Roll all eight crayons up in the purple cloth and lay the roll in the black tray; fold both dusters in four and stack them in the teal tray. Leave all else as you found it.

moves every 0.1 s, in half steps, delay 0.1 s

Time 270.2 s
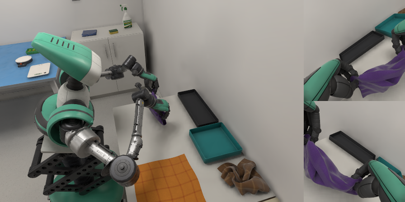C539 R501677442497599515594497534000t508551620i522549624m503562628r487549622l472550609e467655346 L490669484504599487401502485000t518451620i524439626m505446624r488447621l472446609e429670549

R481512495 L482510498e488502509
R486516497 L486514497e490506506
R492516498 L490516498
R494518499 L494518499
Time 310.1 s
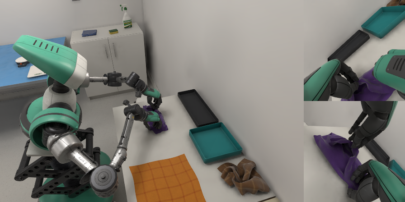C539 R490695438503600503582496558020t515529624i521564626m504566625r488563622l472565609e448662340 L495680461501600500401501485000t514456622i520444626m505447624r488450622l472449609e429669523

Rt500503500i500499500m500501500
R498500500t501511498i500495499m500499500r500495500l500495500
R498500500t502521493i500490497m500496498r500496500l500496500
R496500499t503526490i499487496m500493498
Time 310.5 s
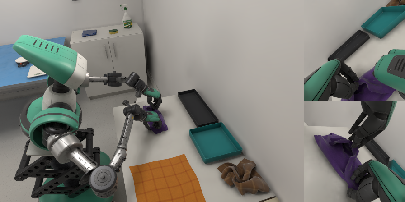C539 R489695438503600503582496558018t515532624i521564625m504566625r488564622l472566609e448661340 L495680461501600500401501485000t514456622i520444626m505447624r488450622l472449609e429669523

R497500497i499490497m500493498r500498500l500498500
Ri500493498r500498500l500498500
R499500498t501509496i500491497m500497499r500497500l500497500
R497498497t501509496i500490496m500497499r500497500l500497500
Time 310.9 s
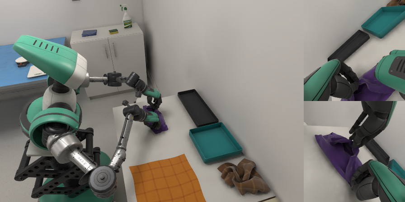C539 R489695437503600503582496558000t516550618i520558624m504559623r488561622l472562609e447661340 L495680461501600500401501485000t514456622i520444626m505447624r488450622l472449609e429669523

Rt502510496m500498500r500497500
R496500499i499489496m500498500l500498500
R498500500m500498500r500498500
Rt502510495i499488496l500498500
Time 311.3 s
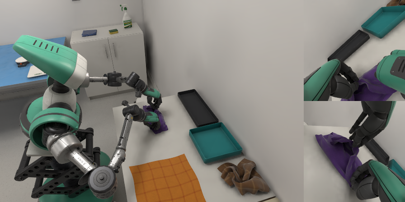C539 R488695437503600503582496558000t516551618i521558624m504556623r488557622l472559609e447661339 L495680461501600500401501485000t514456622i520444626m505447624r488450622l472449609e429669523

Rm500497500
Rt502511495r500499500
Ri499487495l500499500
Rt502512495m500497499r500498500l500499500
Ri500486495l500498500
Rt503512494i500486495
Rt503512494m501497499r500499500
Rt503513494i498486495
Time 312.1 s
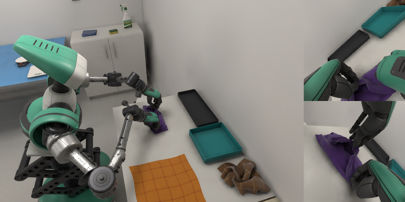C539 R488695437503600503582496558000t515552619i521557625m504554623r488553622l472555609e447661339 L495680461501600500401501485000t514456622i520444626m505447624r488450622l472449609e429669523

hold
Rt503513493i499485494m500496498r500499500l500499500
R500494500t503514493i500484494r500498500
R502486500
R504480501
R504478501l500499500
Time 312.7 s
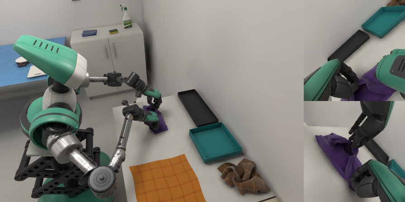C539 R488695437503600503582496558000t515552620i521557625m504554623r488552622l472554609e447661339 L495680461500600500401501485000t514456622i520444626m505447624r488450622l472449609e429669523

R502484500t500490505i499497500m500501502r500497500l500497500
R502492500t500492505i499495500m500498502r500496500l501495500
Rt500493504i499494500r499500500l501500500
Rt500501500i499495499m500499500r500502500
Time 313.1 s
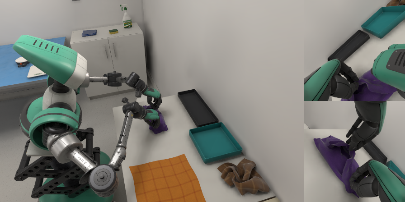C539 R489691437503600503582496558000t515546623i521556626m504554625r488549622l472551609e448660340 L495680461501600500401501485000t514456622i520444626m505447624r488450622l472449609e429669523

Rt502514494i499490496m500496498
Rt501505498i500495498m500499499r500501500
Rt501503499
hold
Rt501503499
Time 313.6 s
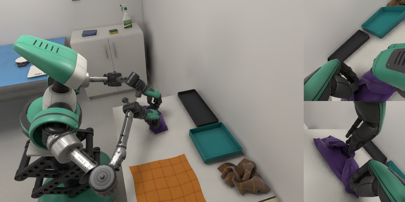C539 R489691437503600503582496558000t515545624i522554626m504552625r487551622l473553609e448660340 L495680461501600500401501485000t514456622i520444626m505447624r488450622l472449609e429669523

hold
hold
Rt500503499i499496499
hold
hold
hold
hold
Rt501502499
Ri500497499
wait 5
R497498497500506498500t500501499i500499499m500501500r500502500l499501500
R495498497501514496500t500492501i500507501m500508501r500509501l499507501
R493498496501516496500t500481501i501516501m500513501r500514500l500513501
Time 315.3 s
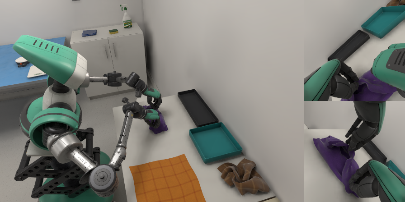C539 R489691437503600503583496556000t515544624i522554626m504552625r487551622l473553609e448660340 L495680461500600500401500485000t514456622i520444626m505447624r488450622l472449609e429669523

R493498496503516497500t500478500i500519500m500517500r500516500l500519500
R493500496500516498500t500484500i499513499m500513500r500510499l500514499
R493500496500514498500t500493500i499505499r500509500l500509499
R493498496501514496500r500505500
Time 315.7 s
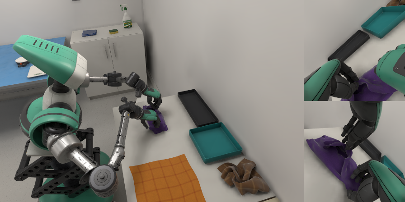C539 R488691436506600504588493547028t514525624i522570627m504567625r487566622l472569610e448661340 L495680461501600500401501485000t514456622i520444626m505447624r488450622l472449609e429669523

R493498494501516496500i500500499
R493498496501516496500
R493500496501514496500
R494508499500508498500
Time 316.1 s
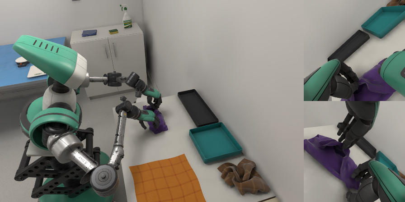C539 R486690435509600504593490535036t515521625i521572625m504572626r487573622l472575609e449661341 L495680461501600500401501485000t514456622i520444626m505447624r488450622l472449609e429669523

R498514500
R498516500
R499514498
R498512500
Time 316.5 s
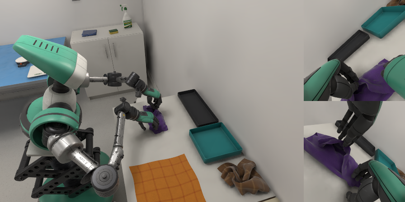C539 R486693435510599503594489531036t515521625i521572625m504572626r487573622l472575609e448663341 L495680461501600500401501485000t514456622i520444626m505447624r488450622l472449609e429669523

R500508500
R500508500
R500508500
hold
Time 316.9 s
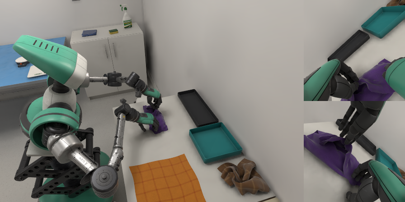C539 R486695435510599503594489532036t515521625i521572625m504572626r487573622l472575609e448664341 L495680461501600500401501485000t514456622i520444626m505447624r488450622l472449609e429669523

Rt501500500
hold
hold
Rt501499500
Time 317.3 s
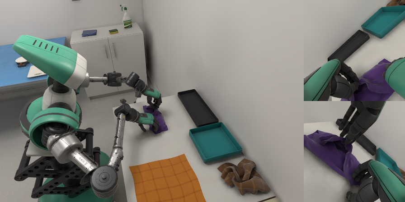C539 R486695435510599503594489532036t514522624i521572625m504572626r487573622l472575609e448664341 L494680461501600500401501485000t514456622i520444626m505447624r488450622l472449609e429669523

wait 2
Rt502499500
R500506500500502502500
R502506500499502506500
R502504500496500509500t502499501
R502504500495500511500
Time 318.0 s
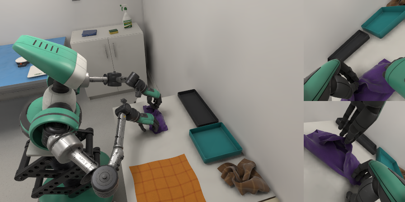C539 R486696435508600503595492531036t515521624i521572625m504572626r487573622l472575609e448664342 L494680461501600500401501485000t514456622i520444626m505447624r488450622l472449609e429669523

R501502502495500511500
R500502502498500508500
hold
Rt499501500
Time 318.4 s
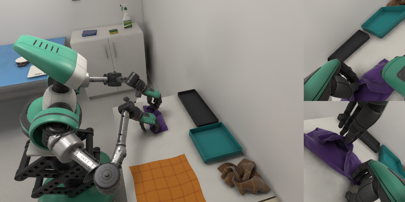C539 R486696435501600500595499531037t516521625i521572625m504572625r487573622l472575609e450663344 L495680461501600500401501485000t514456622i520444626m505447624r488450622l472449609e429669523

hold
Ri500500501
R500502500t499502499i500498500m500498500r500498500l500498500
R502500500t500504499i500499500m500499500r500495500l500494500
R504500501t500510498i500496499m500497499r500495500
R503500503t500500501i500499500m501500500r500497500l500497500
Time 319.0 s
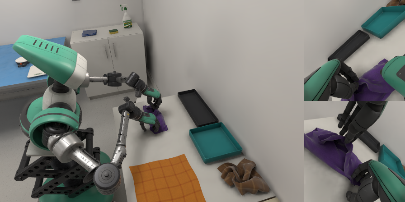C539 R486696435500600500595500531033t515523624i521571625m504571625r487571622l472572609e450664344 L494680461501600500401501485000t514456622i520444626m505447624r488450622l472449609e429669523

R503500503t500506499i500496500m500498500r500497500l500498500
R504500501t500498501i500500501m500499501r500498500
R504500501t500503500i500496500m500496500r500497500l500497500e502492500
R504500501i500496500m500496500
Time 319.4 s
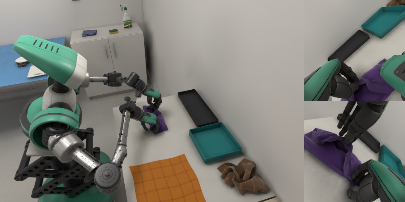C539 R487696435500600500595500531025t515528624i521568625m504568625r487566622l472568609e450664344 L495680461501600500401501485000t514456622i520444626m505447624r488450622l472449609e429669523

R506500501t500504500i500495500m500496500r500496500l500496500
Rt500504500i500496500m500496500
R503500503t500502500i500499500m500500501r500496500l500496500
R505500503t501511497i500494498m500498499r500496500l500496500
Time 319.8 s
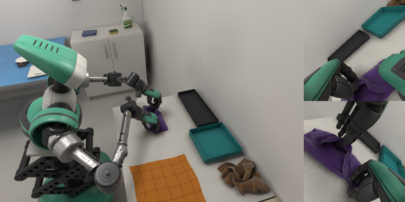C539 R488696436500600500595500531017t515531624i521563625m504563625r487562622l472564609e451663344 L495680461501600500401501485000t514456622i520444626m505447624r488450622l472449609e429669523

R506500501t500503500i500496500m500496500r500495500l500495500
R506500501t499502501r500494500l500494500
R504500501t499499502i500498501m500497501r500494500l500494500
R502500500t500503500i500497500m500496500r500494500l501494500
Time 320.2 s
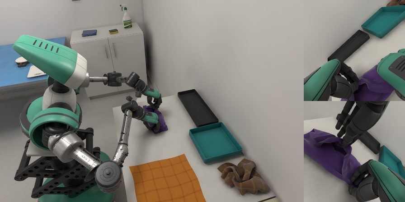C539 R489696436500600500595500531008t515536624i521558625m504560625r487557622l472559609e451663345 L495680461501600500401501485000t514456622i520444626m505447624r488450622l472449609e429669523

Rt500505500i500496500m500496500r500494500l501494500
Rt500505500i500496500m500495500r500494500l500494500
Rt500504500i500496500m500496500
Rt500505500i500496500m500495500
